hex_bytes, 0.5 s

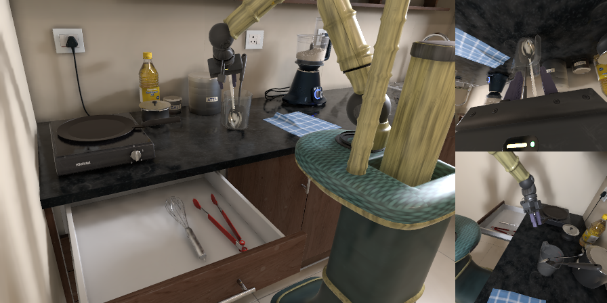R 13 273 1148, 12 79 61, -98 20 -6, 35. Camera 620, 2 43 90, 100 -4 0

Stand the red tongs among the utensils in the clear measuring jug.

D9885558A6DE882720A2B
